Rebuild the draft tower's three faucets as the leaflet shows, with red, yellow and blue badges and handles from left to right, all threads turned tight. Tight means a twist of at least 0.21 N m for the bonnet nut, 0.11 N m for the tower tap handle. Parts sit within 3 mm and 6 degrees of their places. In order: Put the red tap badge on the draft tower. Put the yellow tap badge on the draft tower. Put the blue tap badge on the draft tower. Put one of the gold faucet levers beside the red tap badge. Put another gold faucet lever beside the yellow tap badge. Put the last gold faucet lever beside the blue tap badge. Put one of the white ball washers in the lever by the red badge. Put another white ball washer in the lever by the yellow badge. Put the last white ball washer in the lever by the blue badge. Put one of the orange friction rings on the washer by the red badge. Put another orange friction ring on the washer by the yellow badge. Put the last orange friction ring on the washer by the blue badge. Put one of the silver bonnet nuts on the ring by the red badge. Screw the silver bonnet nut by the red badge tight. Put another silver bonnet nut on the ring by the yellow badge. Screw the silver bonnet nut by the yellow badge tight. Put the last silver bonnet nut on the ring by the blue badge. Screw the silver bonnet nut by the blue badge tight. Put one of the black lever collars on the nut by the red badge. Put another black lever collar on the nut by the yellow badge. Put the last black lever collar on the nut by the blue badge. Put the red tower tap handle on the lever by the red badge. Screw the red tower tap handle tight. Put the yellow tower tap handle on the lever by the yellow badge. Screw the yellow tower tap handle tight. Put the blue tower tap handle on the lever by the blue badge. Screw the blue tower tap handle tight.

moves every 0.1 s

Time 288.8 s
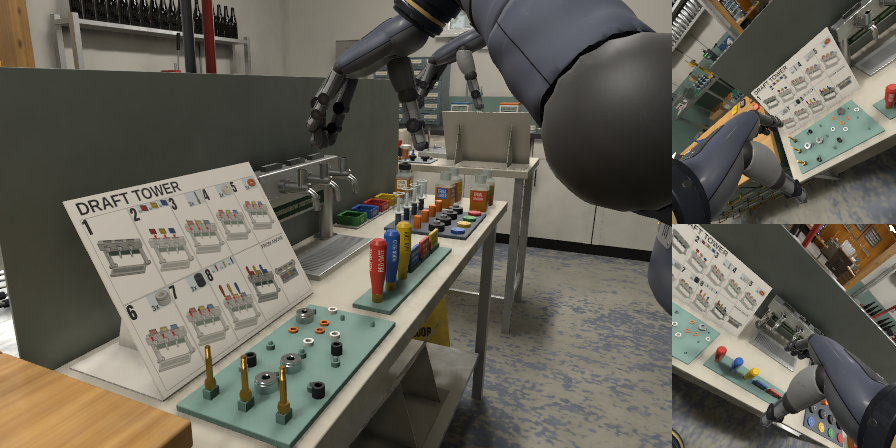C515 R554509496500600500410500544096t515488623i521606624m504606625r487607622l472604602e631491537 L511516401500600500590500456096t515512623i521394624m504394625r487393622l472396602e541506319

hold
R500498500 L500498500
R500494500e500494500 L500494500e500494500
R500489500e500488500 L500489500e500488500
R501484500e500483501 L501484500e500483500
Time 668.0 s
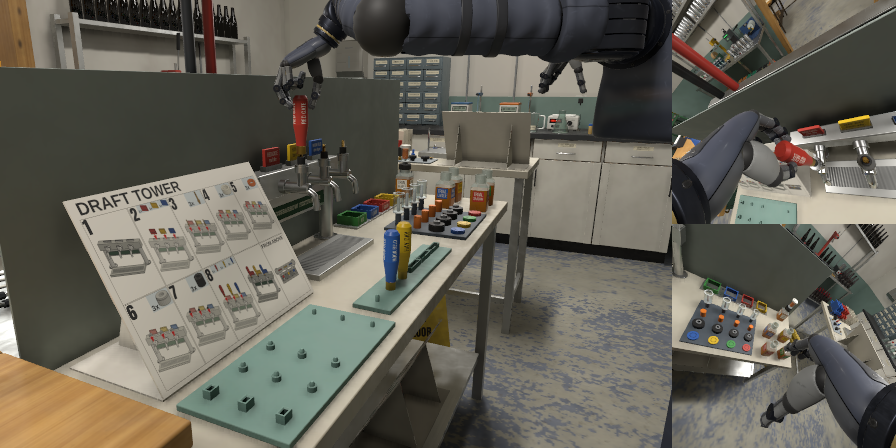C515 R659503616500600500435500576096t515488623i521606624m504606625r487607622l472604602e750479578 L482509529499600501600501504029t515476624i524431625m506432625r490459566l479461560e519479448

L501500500499461500500i500504500m500505500
L501500500499479500500t500501500i500505500m500499500
L501500499499499499500t501497500i500501500m500503499
L501500499499519499500t501490498i499503499m499506498r500500498l500499498
L501500498499535499500t501487497i499505498m499507498r500500497l501500497
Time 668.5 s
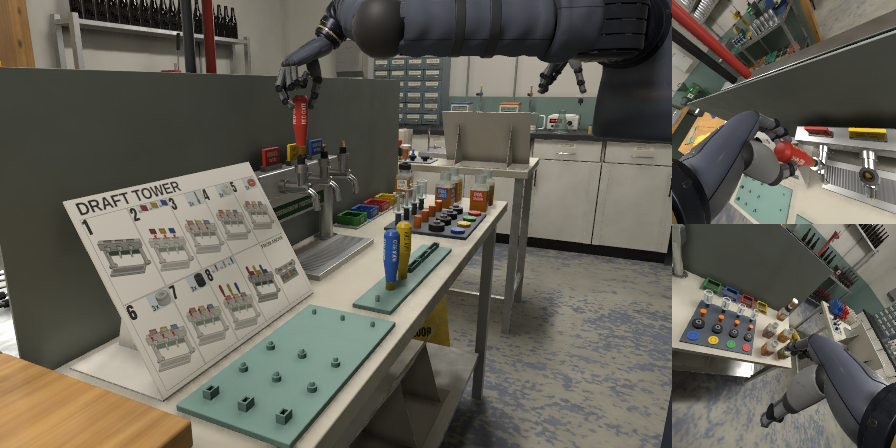C515 R659503616500600500435500576096t515488623i521606624m504606625r487607622l472604602e750479578 L482509529499600500599501512026t516474624i524433625m506433625r490459565l479461558e519479455

L500500498500548500500i499506498r500500497l501500497e500500458
L500500499500555500500t500487496i499507498m500507497r500500497l501500497
L500500498500556500500t499486496i499508498m500508497r500500497
L499500498501554499500t499485496r500500497l500500498
L499500499501551499500t499486496r500500497l500500498
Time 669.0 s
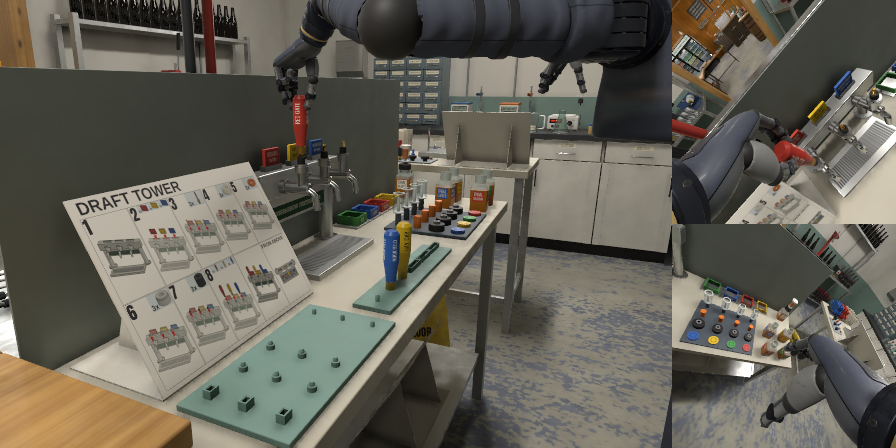C515 R659503616500600500435500576096t515488623i521606624m504606625r487607622l472604602e750479578 L482509529500600500566500425025t516473624i524433625m506433625r490459560l479461554e520480436

L499500499501549500500l500500498
L499500499501548500500t499486496r500499497l500499498
L498500500501548499500
L498500500500550499500e496500531
L498500500500552500500t498486496r499499499l500499499
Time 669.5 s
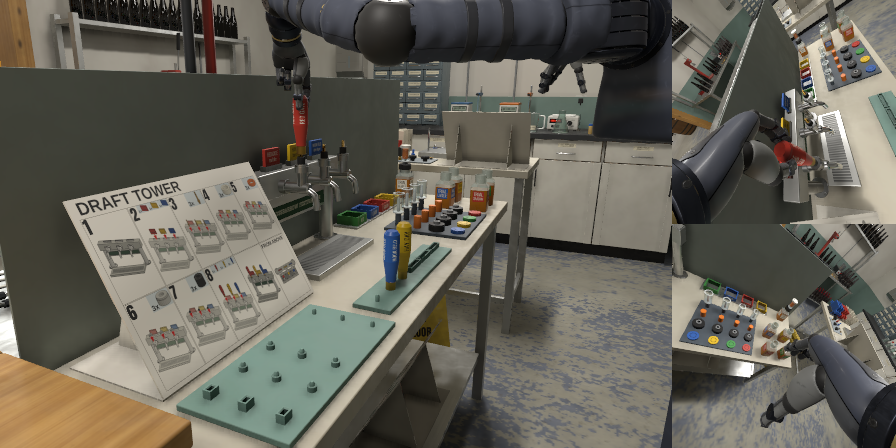C515 R659503616500600500435500576096t515488623i521606624m504606625r487607622l472604602e750479578 L482509528500600500483500402025t516473624i524433625m506433625r490459557l479460552e519482442

L498500500500551500500
L499500500500545499500
L499500501500533499500t499492498i499505499m500505499
L499500500500517499500t500499500i500501500m500501500
L499500500500498500500t500501500i500499500m500499500
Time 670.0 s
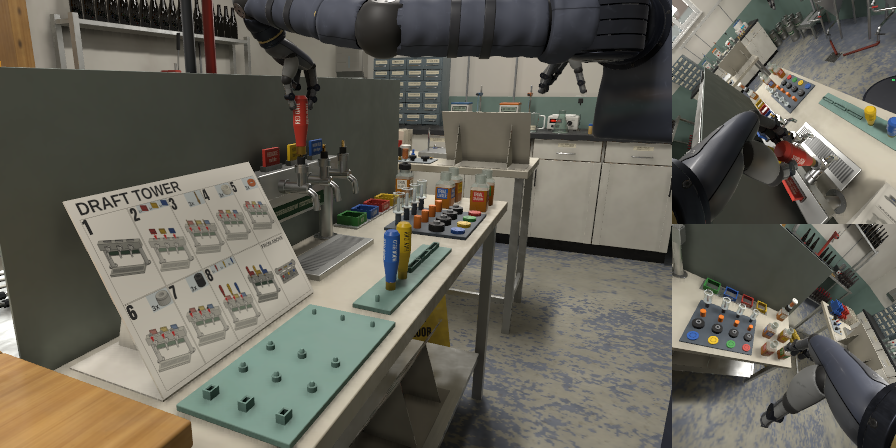C515 R659503616500600500435500576096t515488623i521606624m504606625r487607622l472604602e750479578 L482509529501600500432501427026t516474624i524433625m506433625r490458556l478459551e520478465

L499500499500477500500t499502500i500497500m500497500
L499500499500461500500t499503500i500496500m500496500e497510447
L500500498500453500500t500503500i500496500m500496500
L502500498500449500500
L503499500501449500500t500502500m500498500r500500502l500501501
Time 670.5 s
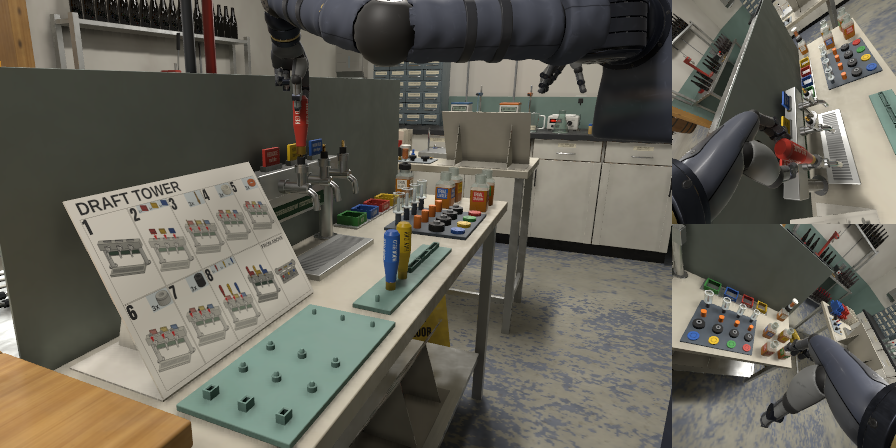C515 R659503616500600500435500576096t515488623i521606624m504606625r487607622l472604602e750479578 L481510528500600499502499400035t516478624i524428625m506428625r490458557l478459551e519482442

L502499501501450500500
L501500501501451500500r500502506l501502505
L501500501501451500500t499501500r500501504l501501504
L500500501501450500500t499499500i499501500m501501500r500501507l501501506e499506510
L500499501500447500500t499495500i499505500m501505500
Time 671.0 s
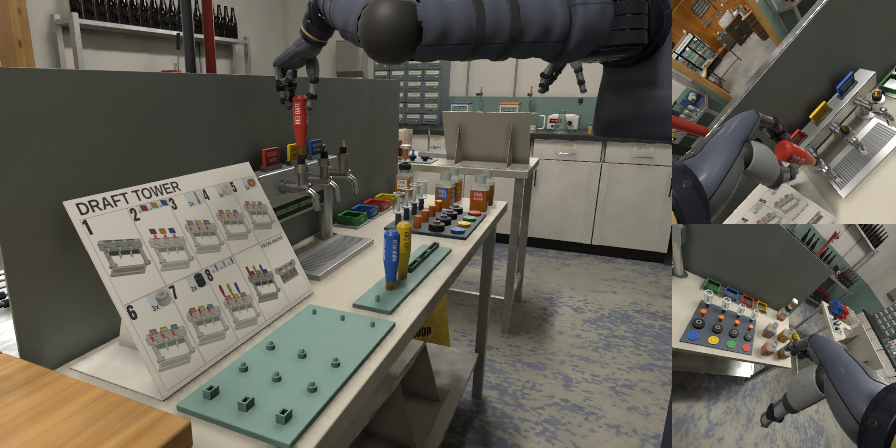C515 R659503616500600500435500576096t515488623i521606624m504606625r487607622l472604602e750479578 L482509528500600501580501440036t515478624i524428625m506428625r490460565l479461558e520482436

L500501501500442500500i500505500m500505500
L500500501500439500500t500496500i500505500m500506500
L501500501499439500500t500496500i500505500m500506500
L501499501499454500500t501501500i499500500m500506500
L501500501499478500500t502495499i500502499m500502499r500500499
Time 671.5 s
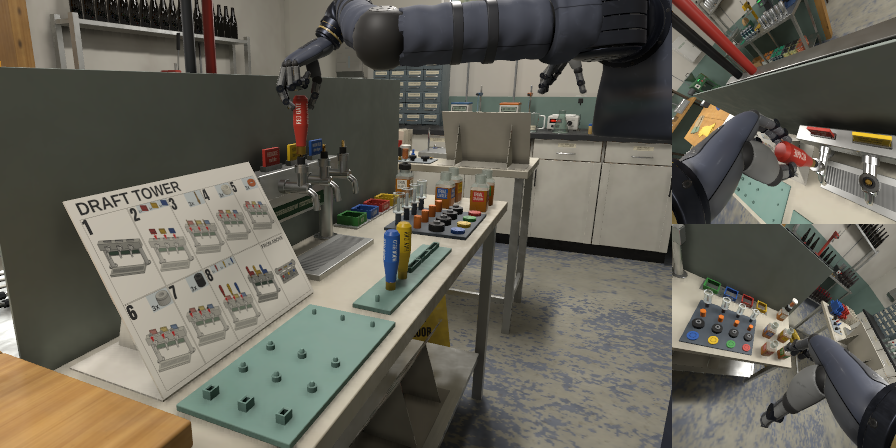C515 R659503616500600500435500576096t515488623i521606624m504606625r487607622l472604602e750478578 L482509529498600501595501530028t514476625i523433626m507433627r490460566l479461559e519483458

Lt502488497i499505498m499505497r500500497l500499498
Lt502482495i499508498m499508496l501500497
L501500499499500499500r500500497l501500497
Lt501486496r500500497l501500497
L501500499500503499500t500490498i499505499m500506498r500500497
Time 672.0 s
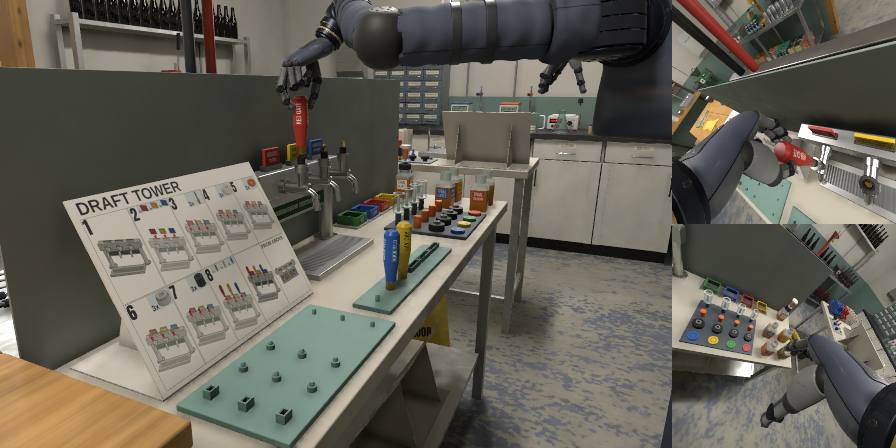C515 R659503616500600500435500576096t515488623i521606624m504606625r487607622l472604602e750478578 L482510529499600500595501531025t515473624i524434625m506434625r490460562l479461555e519483460

L501500499500516500500r500500497l500500498
L501500499500531500500r500499497l500500498e498497472
L501500499500545499500t500489497i500506498l500499498
L501500499500553499500t500487497i499507498m500507497r500499497l500499498
L500500499500557500500t500485496i499508498m500508497
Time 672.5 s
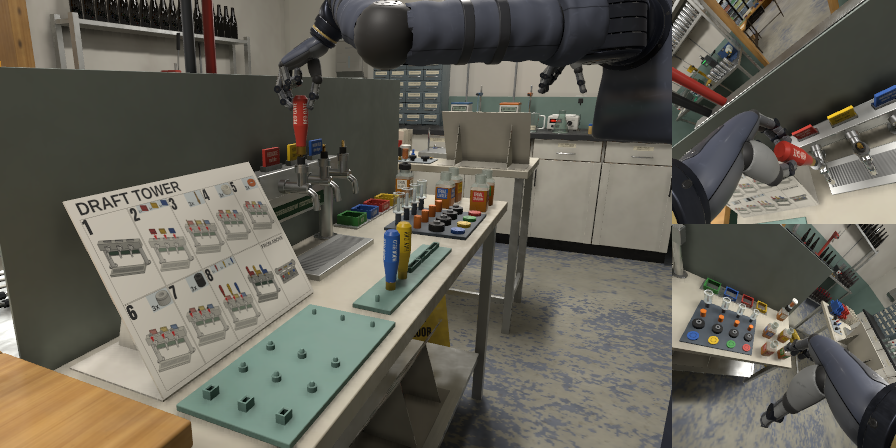C515 R659503616500600500435500576096t515488623i521606624m504606625r487607622l472604602e750479578 L482510529500600500592500461025t515473624i524433625m506433625r490459557l479460552e519483444

L500500498501557500500r500499498l500499499
L500500498501555499500t500485496
L499500499501552499500r500498499l500499499
L499500500501550500500e499502506
L499500500501550500500
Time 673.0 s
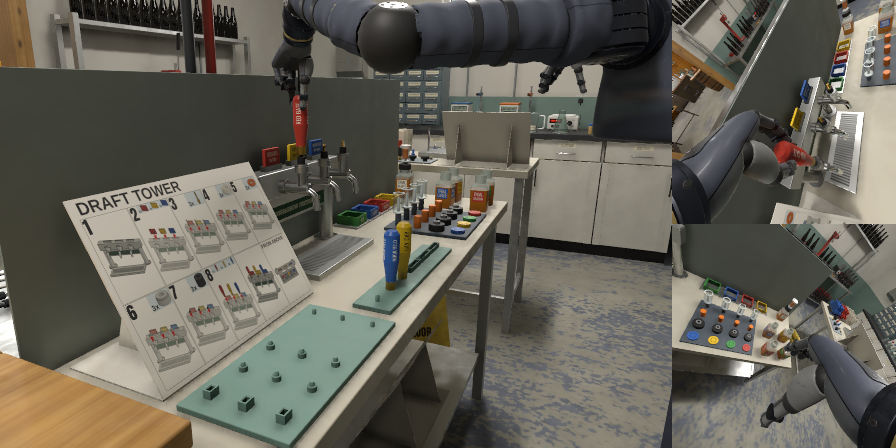C515 R659503616500600500435500576096t515488623i521606624m504606625r487607622l472604602e750479578 L482510529500600500520500402025t515473624i524433625m506433625r490457556l478459551e520485437

L499500500500551500500
L499500500500553499500
L499500500500551499500
L499500501500544500500
L499500501500532500500t499492498i499505499m500505498
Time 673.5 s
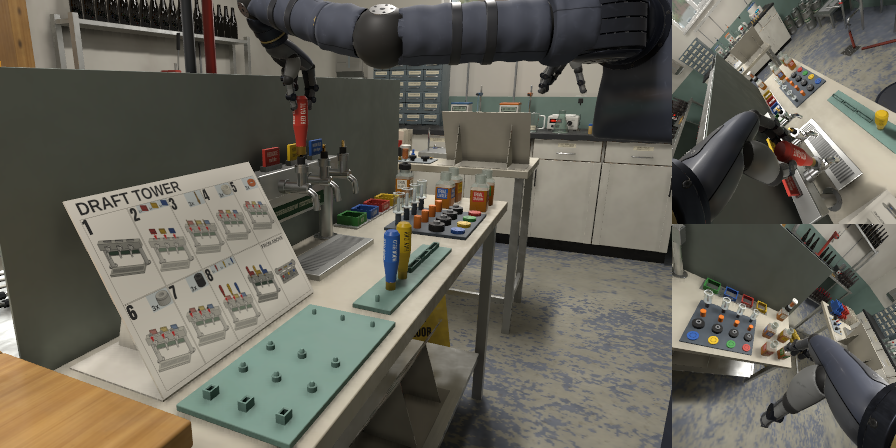C515 R659503616500600500435500576096t515488623i521606624m504606625r487607622l472604602e750479578 L482510529501600500443501418025t516473624i524433625m506433625r490457556l478459551e519482460

L500500500500517500500t500499500i500501500m500501500
L500500500500504500500t500501500i500499500m500498500
L500500499499493500500t500502500i500497500m500497500
L499500499499481500500t499503500i500496500m500496500e497507473
L499500499500466500500t499504500i500495500m500495500r500501502l500501501
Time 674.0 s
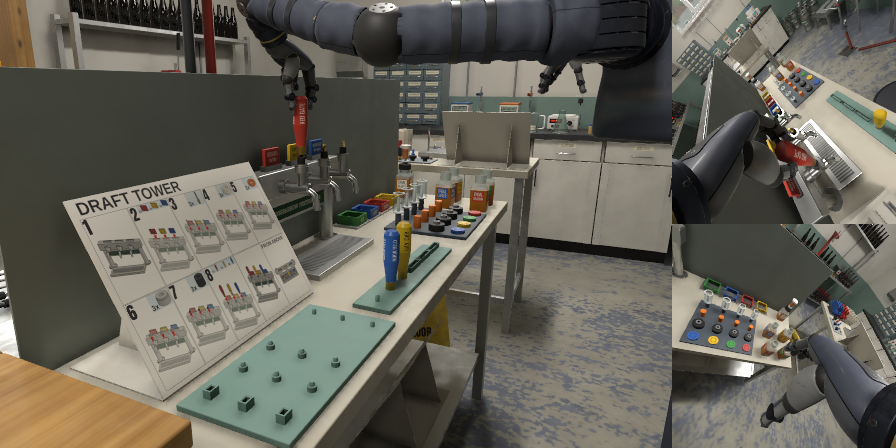C515 R659503616500600500435500576096t515488623i521606624m504606625r487607622l472604602e750479578 L481510529501600500446500416032t515477624i524430625m506430626r490457556l478459551e519482461

L500500499500455500500r500502504l500501503
L501500498500450500500r500503505l501502506e502505447
L502500499501449500500r500501506
L502500500501449500500
L502500501500450500500r500499503l500500502
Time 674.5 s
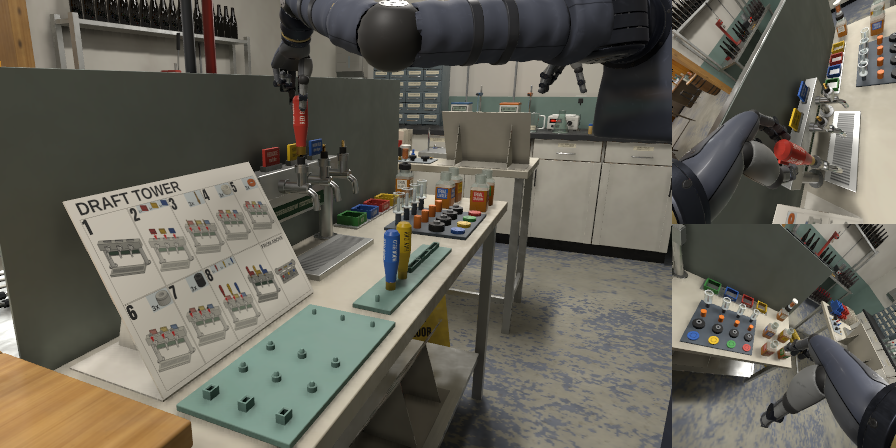C515 R659503616500600500435500576096t515488623i521606624m504606625r487607622l472604602e750479578 L482510528500600500534500406038t515479624i524427625m506427625r490459563l479461557e520484437

L501499501500449500500r500500502l500500502
L500500501500446500500e499505508
L500500501500444500500t500495500i500505500m500505500r500501502l500500502
L501500501500441500500
L500499502500441501500t500495500i500505500m500505500
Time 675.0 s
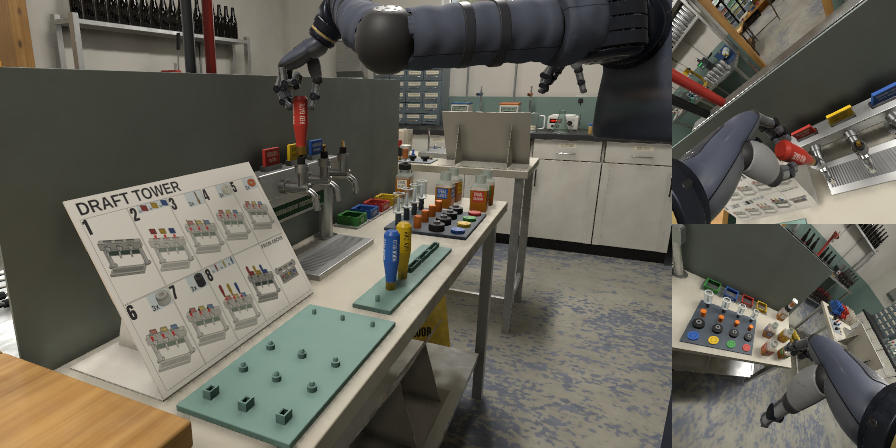C515 R659503616500600500435500576096t515488623i521606624m504606625r487607622l472604602e750479578 L482510528500600501598500479029t515475624i524431625m506431626r490460566l478461560e519485444

L500500501499447501500t500496500i500505500m500505500
L501500501499456500500t500501500i500499500m500505500e501497540
L501500500499473499500t501497499i499501499m500502499
L501500499499493499500t502490498i499504499m500504498r500500498l501500498
L501500499499514499500t502484496i499508498m500508496r500500497
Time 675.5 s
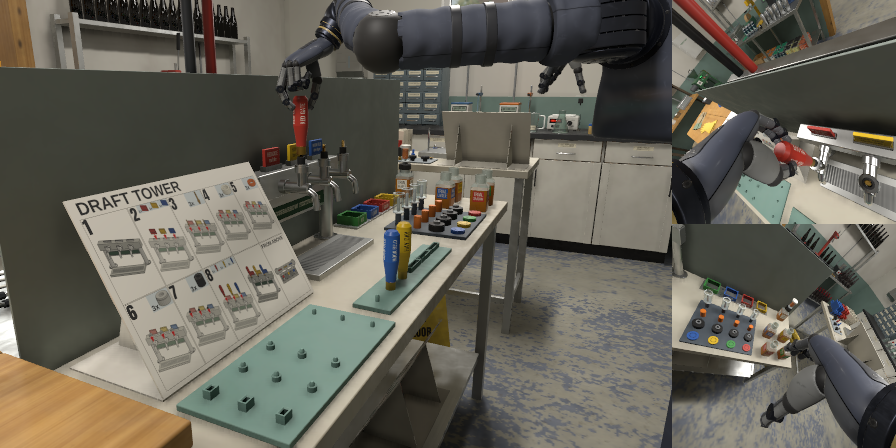C515 R659503616500600500435500576096t515488623i521606624m504606625r487607622l472604602e750479578 L482510529499600501596501527026t515474624i524433625m506433626r490460565l479461559e519484459

L501500499499531500500t501486497l501500497
L500500498500544500500i499508498r500500497
L500500498500553499500t500486496m500508497r500500497l501500497e502500454
L500500499500557499500t500484495i499508498m500509497r500500497
L500500499501557500500r500500497l500500498
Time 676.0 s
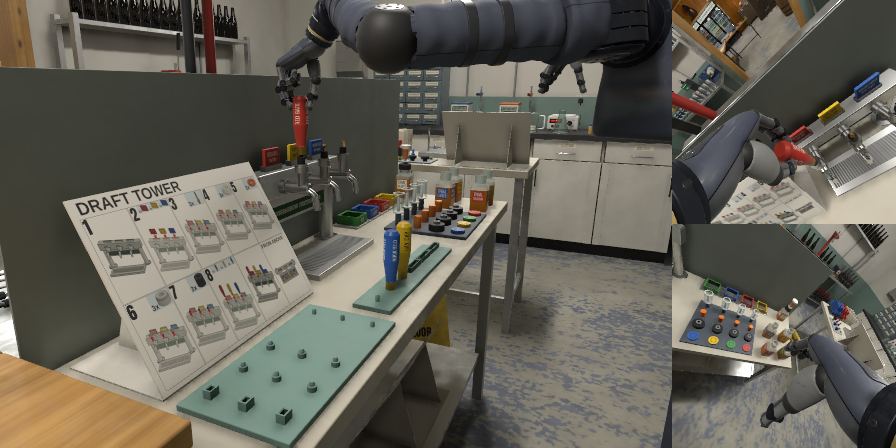C515 R659503616500600500435500576096t515488623i521606624m504606625r487607622l472604602e750478578 L482510529500600500587500451025t516473624i524433625m506433625r491460561l480461555e520485441

L499500499501554500500r500500497l500500498
L499500499501552500500t499485496l500500498
L499500499501550499500
L499500500501550499500r499499498l500499499
L499500500500552499500
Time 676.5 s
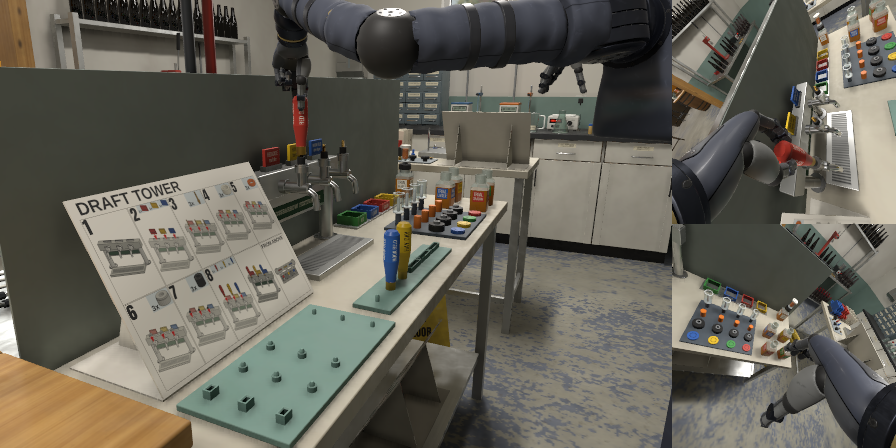C515 R659503616500600500435500576096t515488623i521606624m504606625r487607622l472604602e750479578 L482510529500600500502500400025t516473624i524433625m506433625r490460557l479460552e520487440

L498500500500555500500
L499500501501552500500r500498499l500499499
L499500501500545499500
L499500500500531499500t499492498i499504499m500504499r500499500
L500500500500516500500t499500500i500501500m500501500r500501500l500501501
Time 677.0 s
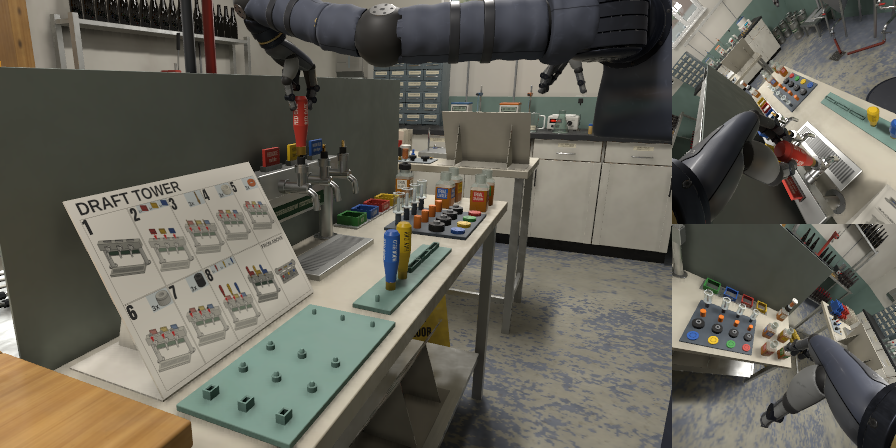C515 R659503616500600500435500576096t515488623i521606624m504606625r487607622l472604602e750479578 L481510529501600501432501426025t516473624i524433625m506433626r490458556l478459551e520482465

L500500500499496500500t500501500i500498500m500498500e500500493
L499500499499474500500t500502500i500497500m500497500r500501500e496509464
L499500498500460500500t500503500i500496500m500496500
L501500498500453500500t500504500i500496500m500495500r500501502l501500502
L502500499500449499500t499504500i500497500r500499504l501501504
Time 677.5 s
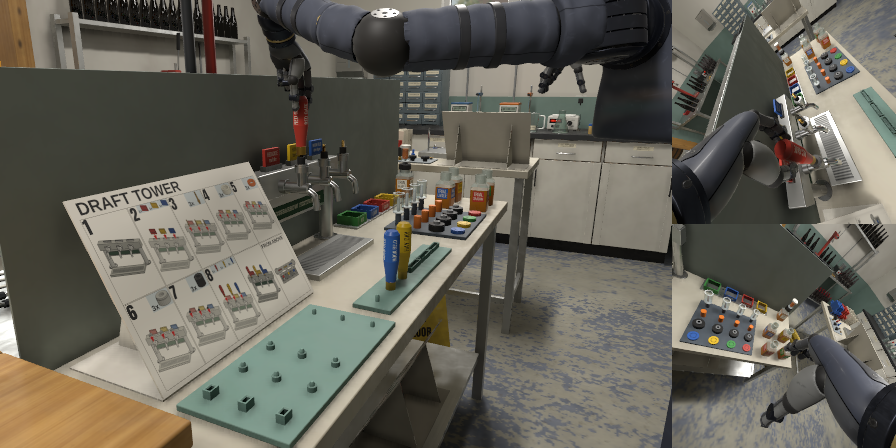C515 R659503616500600500435500576096t515488623i521606624m504606625r487607622l472604602e750479578 L481510528500600499484499401035t516478624i524428625m506428626r490460558l479460553e519486448

L502499500501447500500r500500505l500501503
L502499501501448500500r500501504
L502500501501450500500r500502503l500500502
L501500501501450500500r500500502e500503501
L500499501500449500500t500498500i500502500m500503500r500499503l501500504e499511514
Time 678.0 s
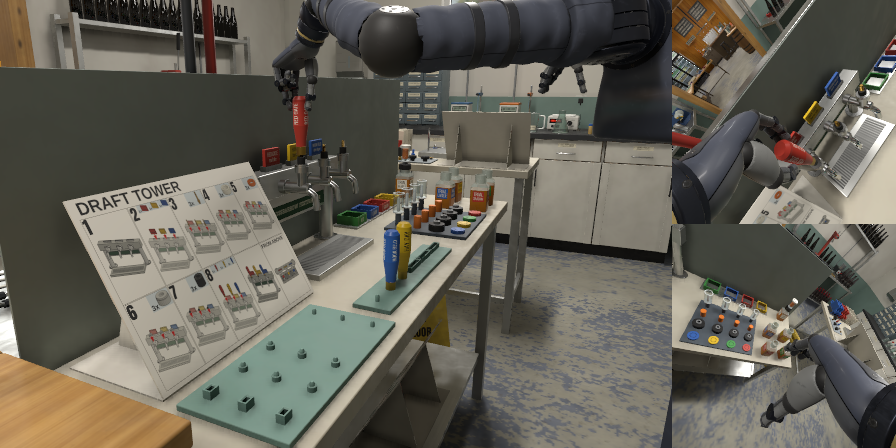C515 R659503616500600500435500576096t515488623i521606624m504606625r487607622l472604602e750479578 L482510528500600501570501429038t515480624i524427625m506426626r490461564l478461557e520486436

L500500501500446500500t500495500i500505500m500506500
L500501501500442500500
L500500501499439500500t500496500i500505500m500506500
L501499501499440500500t500496500i500505500m500506500
L501500501499459500500t500501500i500505500m500506500
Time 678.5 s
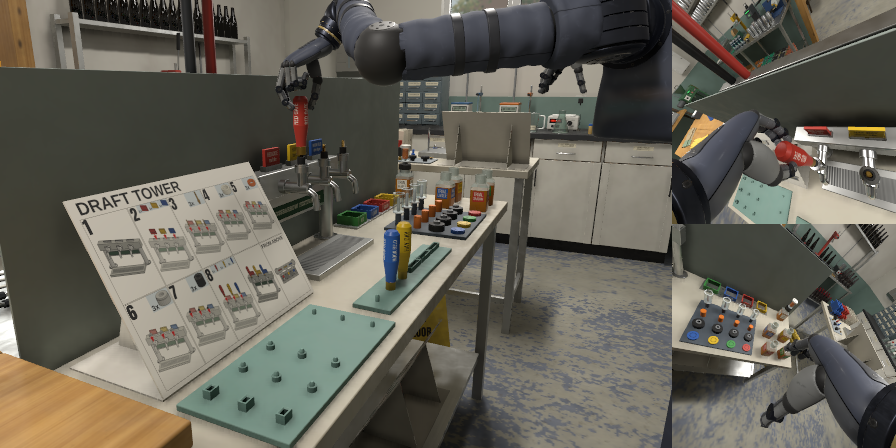C515 R659503616500600500435500576096t515488623i521606624m504606625r487607622l472604602e750479578 L482510529499600501599501516027t515475624i524433625m506434626r490460566l479461560e520489457

L501501501499482500500t501497500i499501500m500502499
L501501499499496499500t502490498i499503499m500505497r500500498l500500498
L502500499t502483496i499505498m500508496r500500497l500500497
L502500500499501499500i499506498l501500497
L501500500499512500500i499507498m499509497r500500497l501499497e498496489
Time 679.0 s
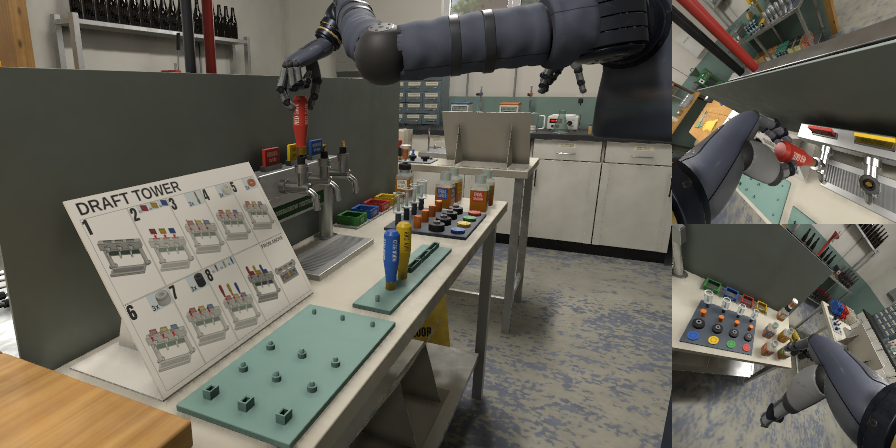C515 R659503616500600500435500576096t515488623i521606624m504606625r487607622l472604602e750479578 L482510529499600500596501529025t516473624i524434625m507434626r491460563l479461557e520489462

L501500500500527500500t500490498i499505499m499507498r500500497
L501500499500541499500t500490497m500507497l500500498
L501500499500551499500t500489497r499500497l500500498
L501501499500556499500t500487496i499507498m500508496l500500498
L501500499501558499500t500486496m500509497r500499497l500499498
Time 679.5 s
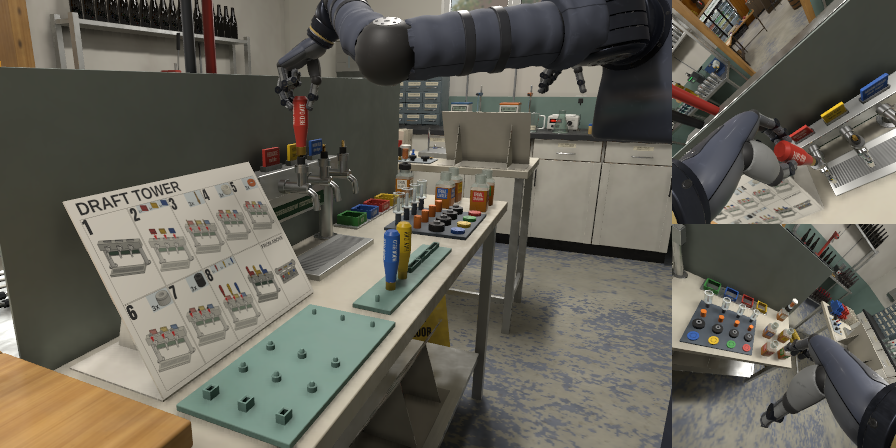C515 R659503616500600500435500576096t515488623i521606624m504606625r487607622l472604602e750479578 L482510529500600499585500448025t516473624i524433625m506433625r490460559l479460553e520489444

L500500499501556500500t500485496i499508498m500510497l500499498
L500500499501554500500e502498487
L500500499501552499500r499499499l500499499
L500500500501552499500
L500500500500554499500
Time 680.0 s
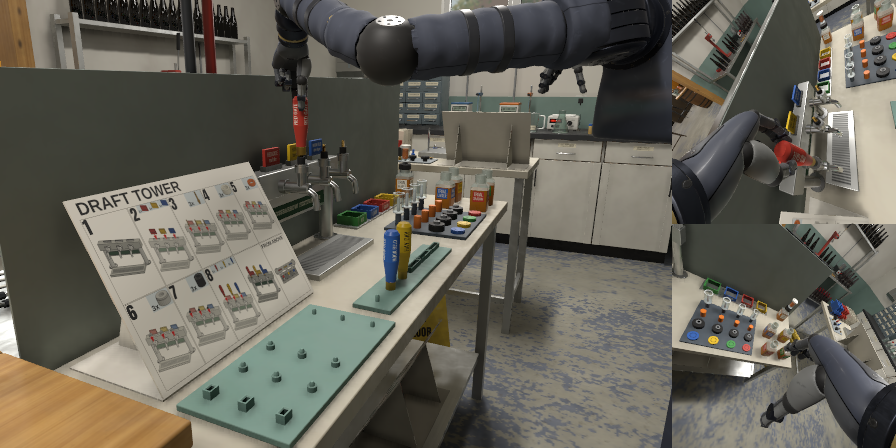C515 R659503616500600500435500576096t515488623i521606624m504606625r487607622l472604602e750479578 L482510529500600500504500400025t516473624i524434625m507434626r490459557l478458551e520489441

R500500500 L499500499500555500500t500485496r500498499
L499500499501553500500
L499500500500545500500
L500500500500533500500t500492498i499504499m500506498
L501500500500517500500t500499500i500501500m500501500r500501500
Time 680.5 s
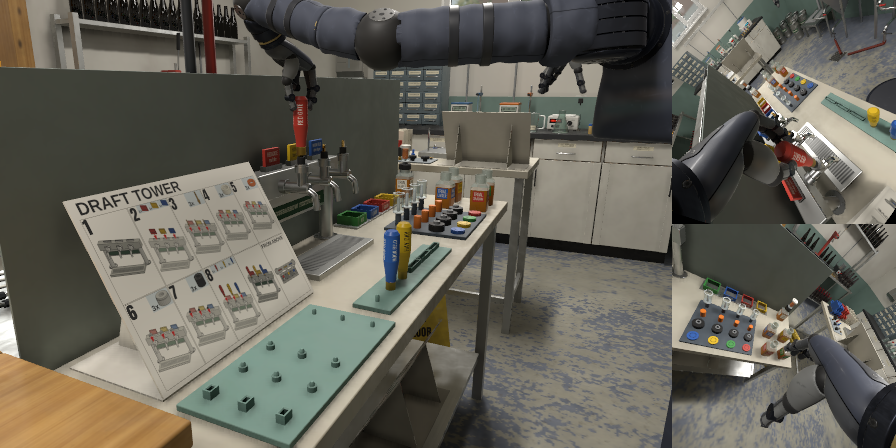C515 R659503616500600500435500576096t515488623i521606624m504606625r487607622l472604602e750479578 L482510529502600501432502427025t516474624i524434625m507434626r490457556l478458551e520483465

L500500500499503501500t500501500i500498500m500498500
L500500499499493501500t500502500i500497500m500497500
L500500499500481500500t500503500i500496500m500496500
L500500499500464500500t500504500i500495500m500494500r500501502l500501501e497517453
L499500499500453500500r500501504
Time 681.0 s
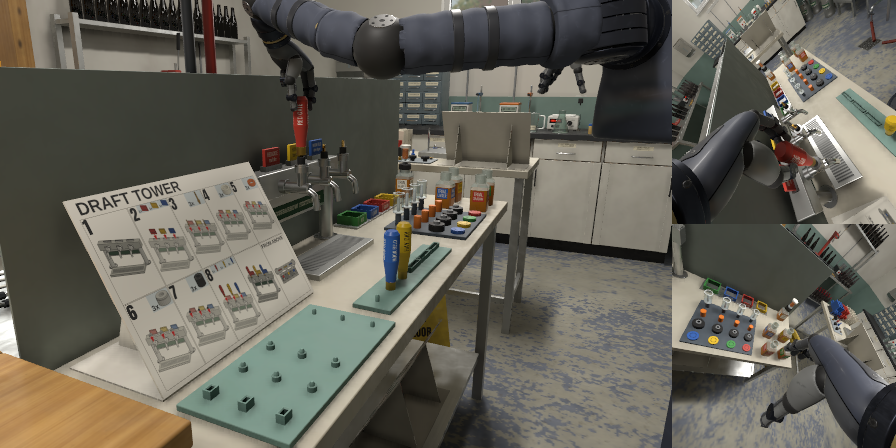C515 R659503616500600500435500576096t515488623i521606624m504606625r487607622l472604602e750479578 L482510529501600499463500407036t516479624i524428625m507427626r490459557l478459552e519487457

L501500498500449500500l501502505
L502499499501447500500r500501506l501501504
L502499500501448501500m500500499
L501500501501449500500t499500500r500500504l500500502
L501501502500448500500r500500502e501508501
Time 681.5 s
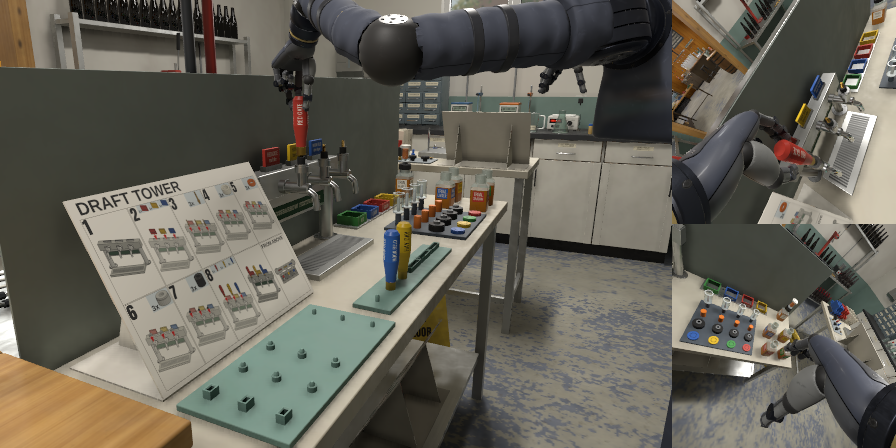C515 R659503616500600500435500576096t515488623i521606624m504606625r487607622l472604602e750479578 L482510528500600500554500416038t515480624i524427625m507426625r490460564l479460557e521489437

L501501501500444500500r500500502l500500502
L500500501500441500500t500495500i499505500m500504500l500500502e498509529
L500499501500440500500
L501499502500442500500t500496500i500505500m500504500
L501499502499448500500t500496500i500502500m500504500
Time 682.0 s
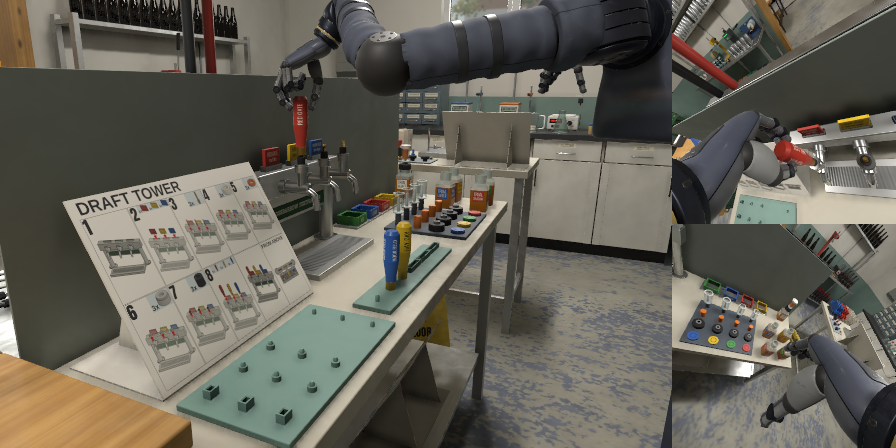C515 R659503616500600500435500576096t515488623i521606624m504606625r487607622l472604602e750479578 L482510529499600502600501504029t515475624i524431625m507430625r490460566l478461559e520493453

L501500501499461500500i500499500m500504500e501491535
L501500499499479500500t500501500i500501500m499500500
L501500498499499500500t501495499i500504499m499503499r500500499
L501501498499519499500t501489497i499507498m500505498r500500497l501500497e498498482
L500500499499536499500
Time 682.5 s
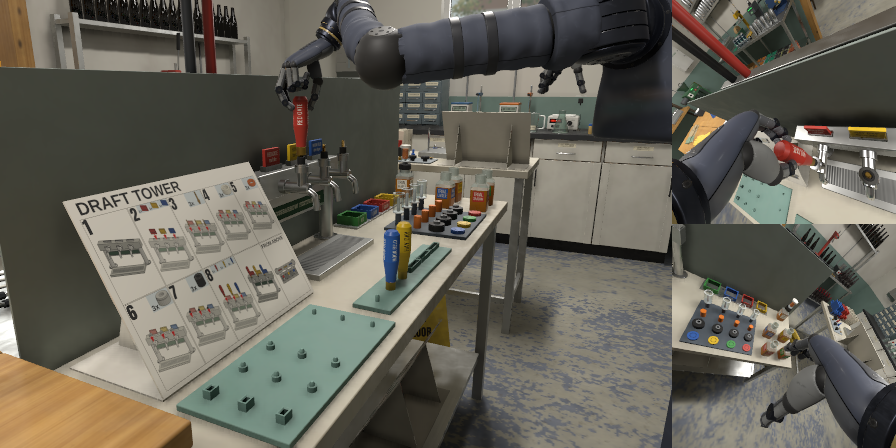C515 R659503616500600500435500576096t515488623i521606624m504606625r487607622l472604602e750479578 L482510529499600500599501512026t516473624i524432625m506432625r490460564l479461557e520491459

L500500499500548499500t500489497i499507498m500506498r500500497
L500500498500555499500t500487497i499508499r500500497l501500498
L500500498501558500500t500486496i499509498m500507498r500500497l500500498
L499500499501557500500t500485496r500500497l500500498e503496469
L499500499501555500500r500500497l500500498
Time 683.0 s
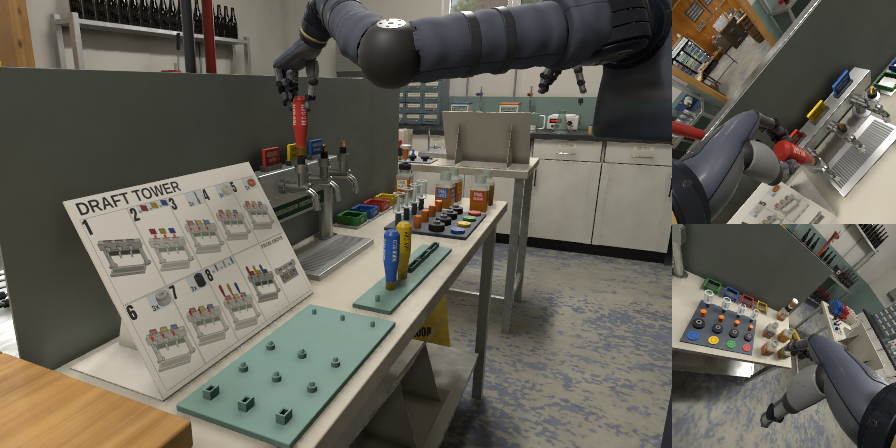C515 R659503616500600500435500576096t515488623i521606624m504606625r487607622l472604602e750479578 L482510528500600500564500423025t516472624i524433625m506432625r490460560l479460554e520490439

L499500500501553499500l500499498
L499500500501553499500
L499500500501553500500r500499498l500499498
L499500500501554500500
L499500501500555500500
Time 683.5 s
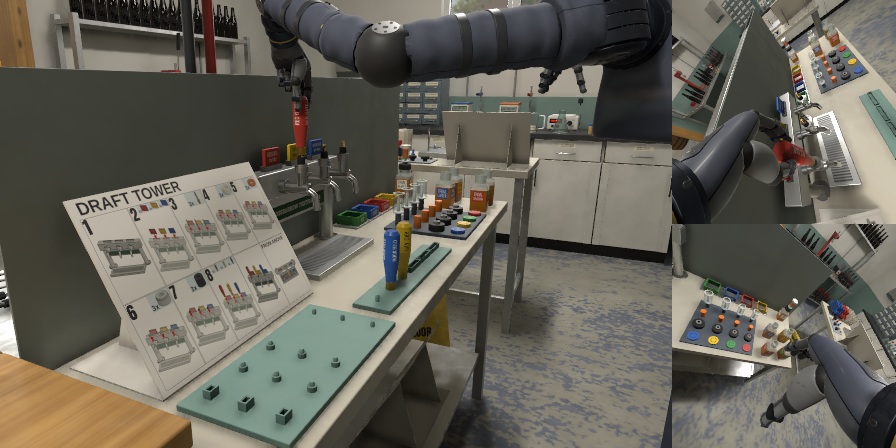C515 R659503616500600500435500576096t515488623i521606624m504606625r487607622l472604602e750479578 L482510528501600500472501404025t515472624i524433625m506432625r491459557l478459551e520490448

L499500501500549500500r499498499l500499499
L500500501500539500500t500489497i499507498m500505498r499499500l500499500
L500500501500523500500t500496499i500502499m500502499r500500501
L500500501500507500500t500501500i500499500m500499500r501501500l500501500
L500500500499484501500t500501500i500497500m500497500
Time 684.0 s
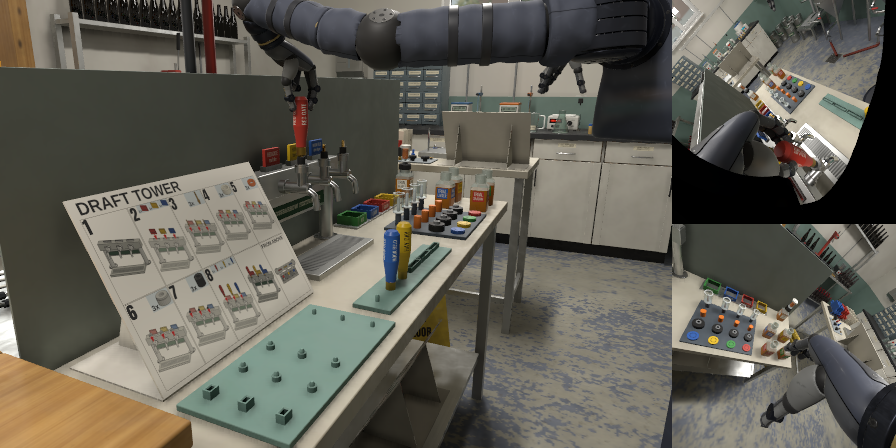C515 R659503616500600500435500576096t515488623i521606624m504606625r487607622l472604602e750479578 L482510529501600501434501425028t516475624i524432625m507432625r491459557l478459551e520483467

L500500499499465501500t499502500i500496500m500496500
L500500498500455500500t500503500i500495500m500495500e498519446
L500500498500449500500i500497500m500498500
L501499499500446500500t500503500r500501502l501501502
L502499501501446501500m500500501r499501506l501501505
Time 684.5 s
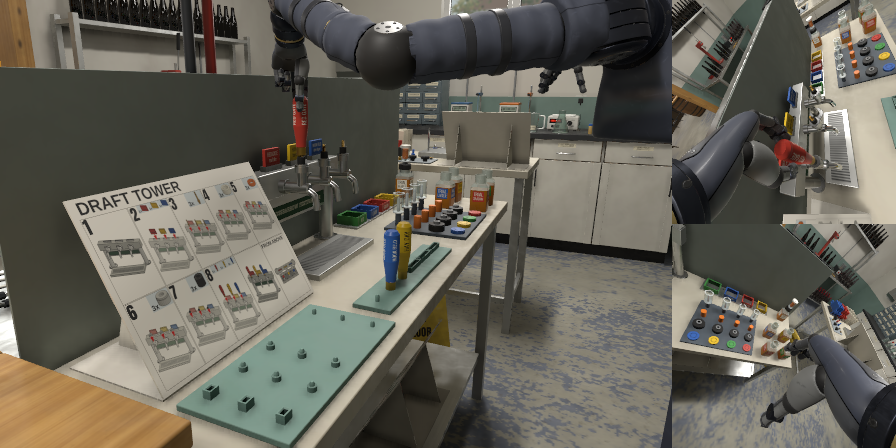C515 R659503616500600500435500576096t515488623i521606624m504606625r487607622l472604602e750479578 L482510528501600499516499401036t515478624i524427625m507427625r491460558l478460552e520491443

R501500501 L502500501501447501500r499501505
L502500501501446500500m500499500e502511499
L501500501501444500500t500498500i499501500m500503500r500499505l500501505
L500501501500441500500t500495500i499504500m500505500
L499500501500440500500l500500503
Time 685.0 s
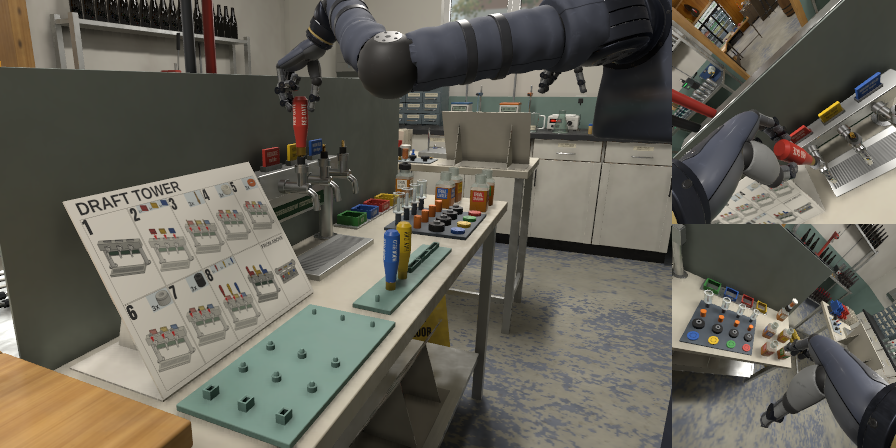C515 R659503616500600500435500576096t515488623i521606624m504606625r487607622l472604602e750479578 L482510528500600501593501462031t515476624i523430625m507431625r490460566l479461560e520494444

L500499501500450500500t500496500i500504500m500505500r500500501
L501499501499462500500t500496500i500504500m500505500
L501500500499469500500t500501500m500500499
L501500500499472499500t500498500i500499500m500503499e501493526
L501500500499478499500t501491498i500502499m499506498r500500498l500500498e499484516
